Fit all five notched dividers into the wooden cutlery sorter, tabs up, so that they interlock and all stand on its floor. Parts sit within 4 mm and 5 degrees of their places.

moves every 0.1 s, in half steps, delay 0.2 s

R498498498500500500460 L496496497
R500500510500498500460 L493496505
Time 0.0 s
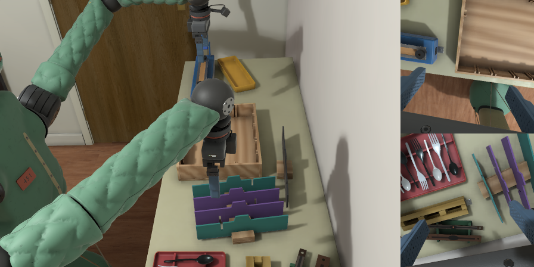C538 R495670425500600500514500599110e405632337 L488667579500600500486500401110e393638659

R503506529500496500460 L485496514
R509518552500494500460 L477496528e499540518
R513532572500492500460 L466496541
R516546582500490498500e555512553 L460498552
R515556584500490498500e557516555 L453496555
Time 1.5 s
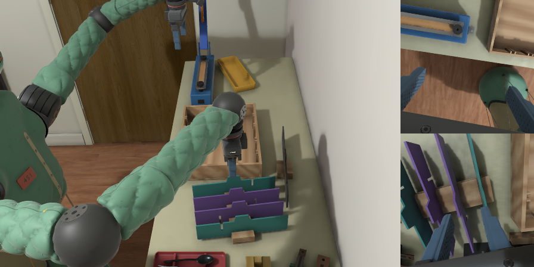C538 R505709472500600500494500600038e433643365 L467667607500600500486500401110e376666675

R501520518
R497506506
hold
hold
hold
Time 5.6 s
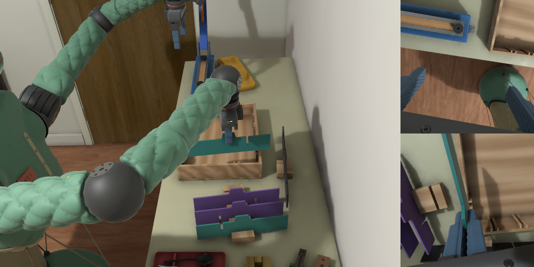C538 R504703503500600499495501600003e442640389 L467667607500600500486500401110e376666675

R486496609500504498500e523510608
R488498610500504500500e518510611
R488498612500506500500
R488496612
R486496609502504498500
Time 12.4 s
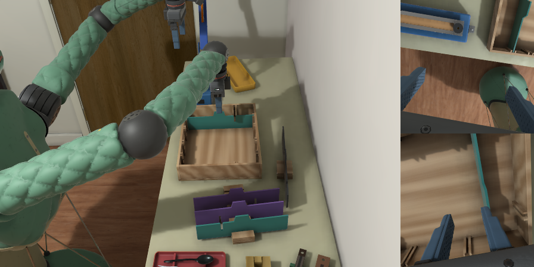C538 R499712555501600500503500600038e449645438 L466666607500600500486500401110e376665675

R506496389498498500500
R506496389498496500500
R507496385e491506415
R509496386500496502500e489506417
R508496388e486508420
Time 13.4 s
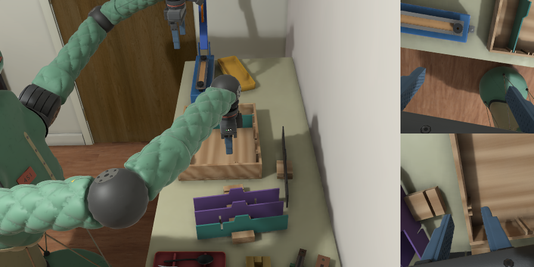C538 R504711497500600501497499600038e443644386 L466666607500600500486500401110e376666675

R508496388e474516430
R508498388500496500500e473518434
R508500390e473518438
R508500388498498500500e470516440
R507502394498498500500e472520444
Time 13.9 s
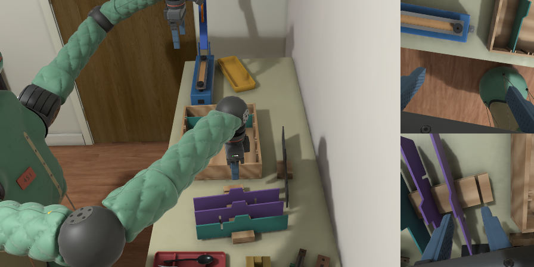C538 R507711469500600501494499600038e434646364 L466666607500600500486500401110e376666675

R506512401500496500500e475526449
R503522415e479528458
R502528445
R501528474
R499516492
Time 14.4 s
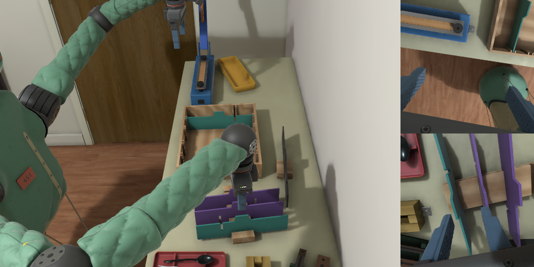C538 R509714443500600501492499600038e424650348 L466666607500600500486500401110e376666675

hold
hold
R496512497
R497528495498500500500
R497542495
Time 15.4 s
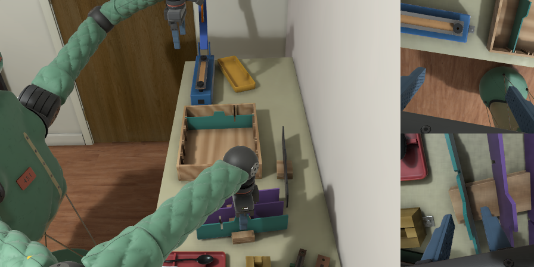C538 R509728439500600500492500600028e425657345 L466666607500600500486500401110e376666675

hold
R498498498500500500476
hold
hold
hold
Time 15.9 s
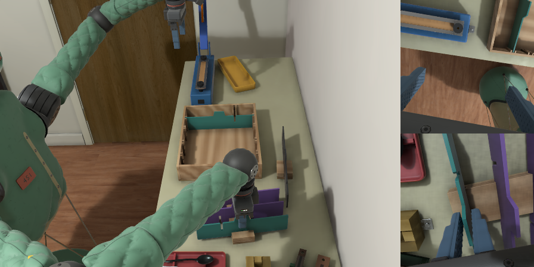C538 R509729439500600500492500600004e425657345 L466666607500600500486500401110e376666675

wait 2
R498484500
R498466500
R498442500
R496422499
R498404502500502500500e497462516
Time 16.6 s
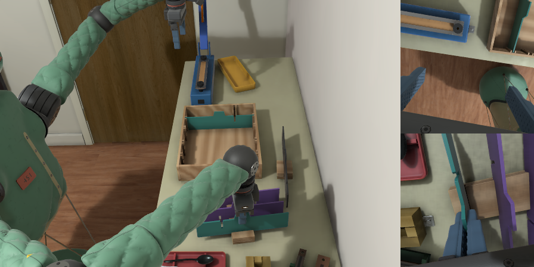C538 R509725439500600500492500600003e425656345 L466666607500600500486500401110e376666675

R497396506500508500500e500456522
R494424519500520500500e507466528
R492460531500532500500e515478531
R496484536500538500500
R495492538500540500500
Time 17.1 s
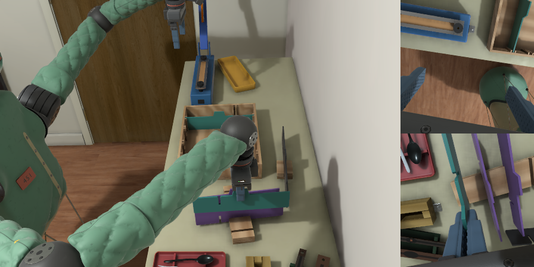C538 R508704442500600500501500600003e422646348 L466666607500600500486500401110e376666675

R493496537500540500500
R491498537500540498500 L496496497
R492496535500540498500
R491498537500540500500e518486536
R493496537502540500500e518484538
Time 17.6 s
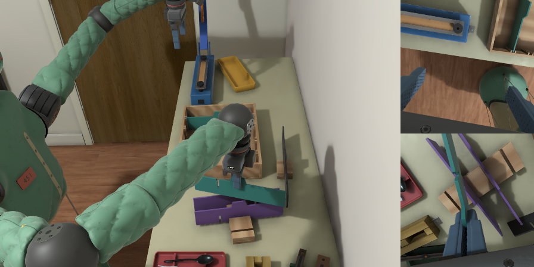C538 R507703452500600499537501593003e425641354 L466666607500600500486500401110e376666675

R493496537502540500500
R491498537500540500500
R492498535500540500500
R493496537500540500500
R493496537500538498500
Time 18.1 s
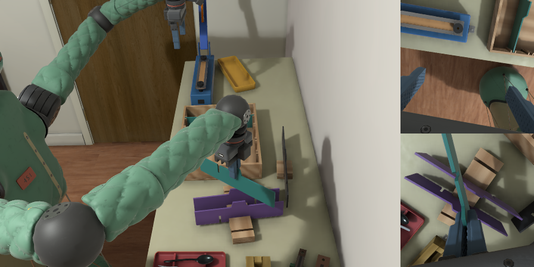C538 R506703462500600500567501574003e428637361 L466666607500600500486500401110e376666675

R491496537500538498500
R491496537500540500500e515486541
R494496535500540500500e516486544
R493498537500540500500e514488543
R491498537502540500500e515490541
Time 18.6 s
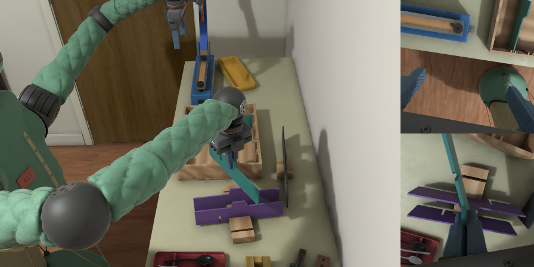C538 R505703472500600500589501546003e430633369 L466666607500600500486500401110e376666675

R492496535500538500500
R493496537500540498500
R493498537500540498500
R493496537500538500500
R491496537500538500500
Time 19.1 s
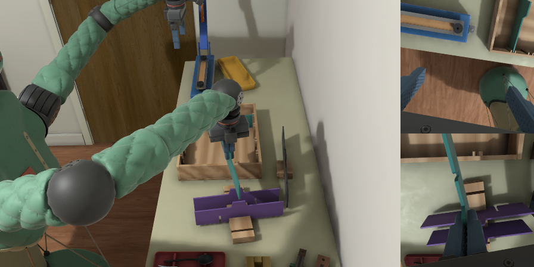C538 R503703482500600500599500512003e432627378 L466666607500600500486500401110e376666675

R492496535502538500500
R492496535502540500500e510488547
R494496535500540500500
R493496537500540500500
R493496537500540498500
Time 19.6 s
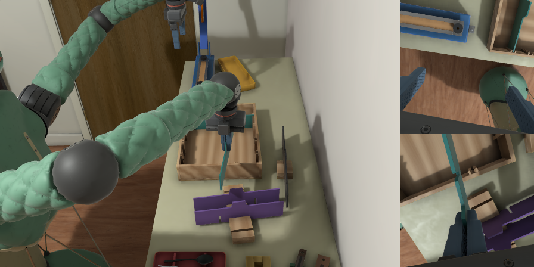C538 R502703492499600500597501477003e433623386 L466666607500600500486500401110e376666675

R491498537500540498500
R492498535500540500500
R493496537500540500500
R494496535500538500500
R491496537500538500500e506490554
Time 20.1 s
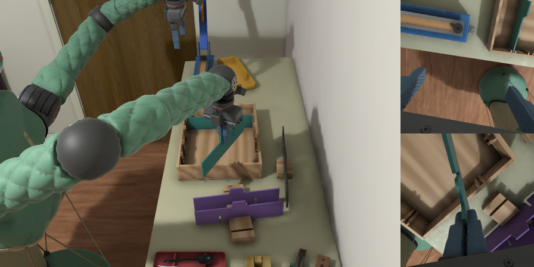C538 R501703502500600500582500443003e433618397 L466666607500600500486500401110e376666675

R492496535500538500500e504490554
R493496537500540498500e504492556
R493496537500540498500e504496554
R493496537500540500500e504496554
R494498535500540500500e504496554
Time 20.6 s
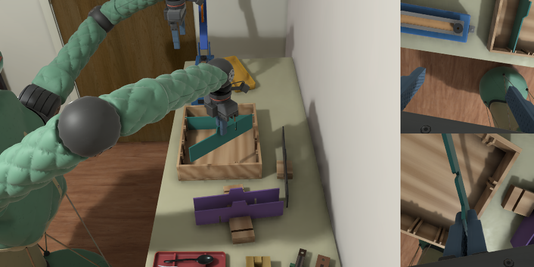C538 R499703512500600500558500418003e432614408 L466666607500600500486500401110e376666675

R491498537502538500500e504496556
R491496537500540498500e502498555
R491496537500540500500e502498557
R494500535500540500500
R494504535500538500500
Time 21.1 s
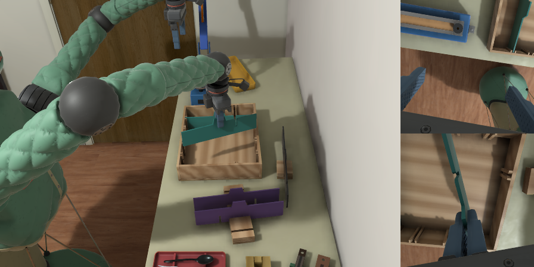C538 R498703522500600500525500403003e431609419 L466666607500600500486500401110e376666675

R492518531500532498500
R494532523500526500500
R496538511502514500500
R498532502
R498518498
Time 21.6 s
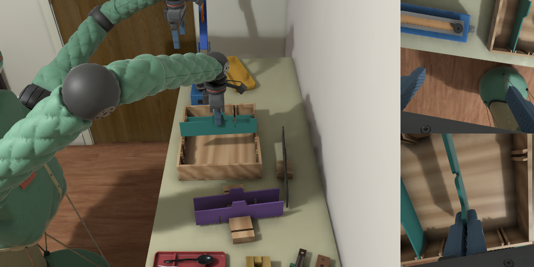C538 R497709530500600500497500400003e430608430 L466666607500600500486500401110e376666675

hold
hold
hold
hold
R498500498498502500500
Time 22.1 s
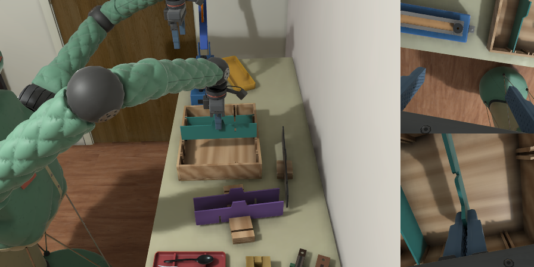C538 R497712530500600501496501400003e431610431 L466666607500600500486500401110e376666675

R496504497
R496504497
R498504498500500498500
R498506498
R496508497
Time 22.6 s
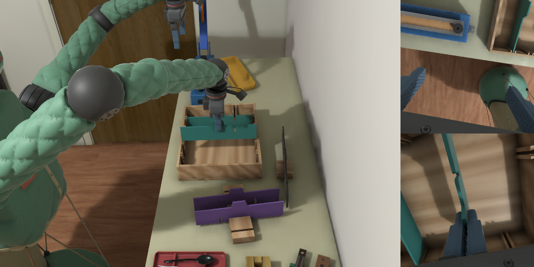C538 R497714530500600500495500400003e431610431 L466666607500600500486500401110e376666675

R496510499
R498510500
R498510500
R498508498
R496508497
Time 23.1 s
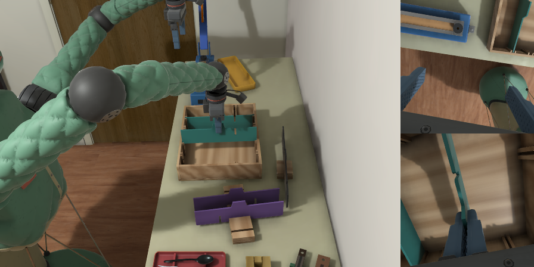C538 R497717530501600500495500400003e432611432 L466666607500600500486500401110e376666675

R496508497
R496510499
R498508500
R498508500
R498508498
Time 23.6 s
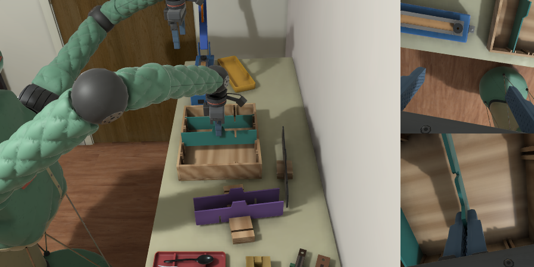C538 R497720530501600500495500400003e433612432 L466666607500600500486500401110e376666675

R496510497
R496508497
R498508498
R498508498
R498510498
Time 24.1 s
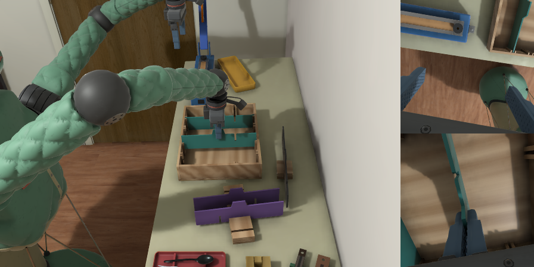C538 R497723530501600500495500400003e434613433 L466666607500600500486500401110e376666675

R498508498
R498508498
R498508498
R498510500
R498508500
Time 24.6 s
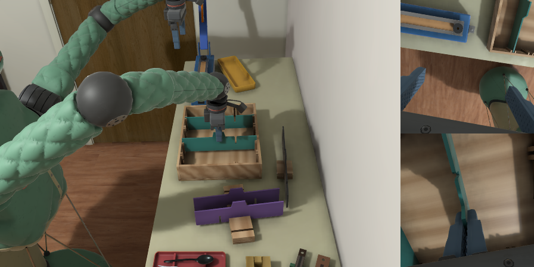C538 R497726530501600500495500400003e435615433 L466666607500600500486500401110e376666675

R496508497
R496508497
R498508498
hold
R498500498
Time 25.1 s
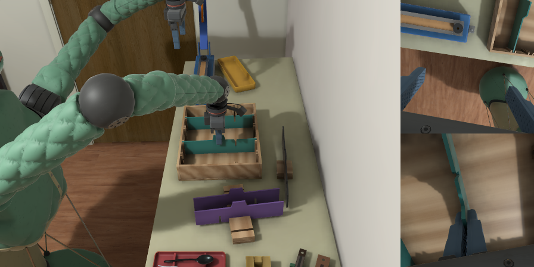C538 R497729530501600500495500400003e436616433 L466666607500600500486500401110e376666675

R498498500
hold
hold
hold
hold
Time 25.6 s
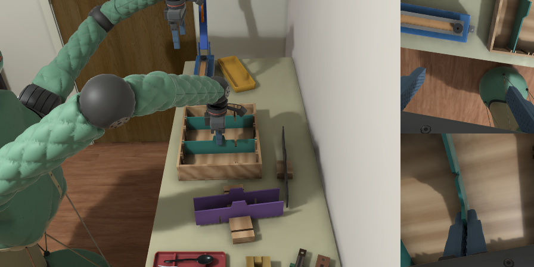C538 R497729530500600500495500400003e436617434 L466666607500600500486500401110e376666675

hold
R498498498500500500513
hold
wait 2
R496484499500500500522
R496462499
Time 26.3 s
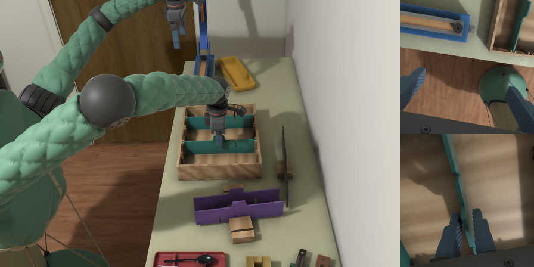C538 R497730530500600499495499400016e436617434 L466666607500600500486500401110e376666675

R501436496500498498500
R508416491500494500500
R519414487500484500500
R532438481500472500500
R543468475500464500500
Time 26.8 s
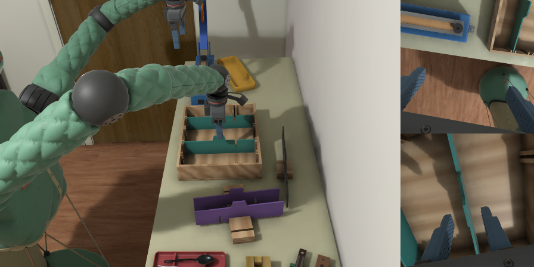C538 R498716529500600499499499400038e433613431 L466666607500600500486500401110e376666675

R548488472500460500500
R548496472500460500500
R545496474500460500500
R545496474500460500500e527546499
R546496472500460500500e526546501
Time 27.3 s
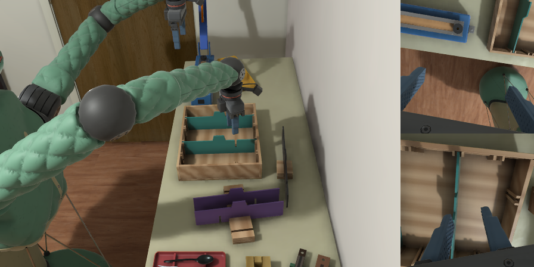C538 R510710523500600500531500405038e437618425 L467666607500600500486500401110e376666675

R546498472500460500500e526548501
R548498472500460500500e526550503
R548498472500460500500e526550505
R548496472500460498500e525548507
R546498472500460498500e523548508
